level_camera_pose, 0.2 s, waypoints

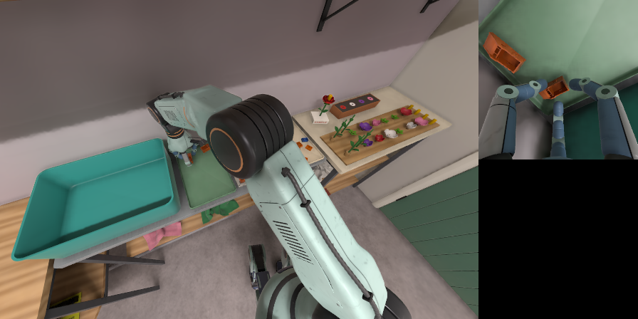R -219 558 389, 1 100 0, -64 1 -77, 41, tips 0 -29 146, 25 14 146, -25 15 146. Camera 592, 0 83 56, 100 0 0
R445639347501600500436501423041t500500500i500500500m500500500

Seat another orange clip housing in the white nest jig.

R445641347500600500436500423034t500503499i497498500m503498499
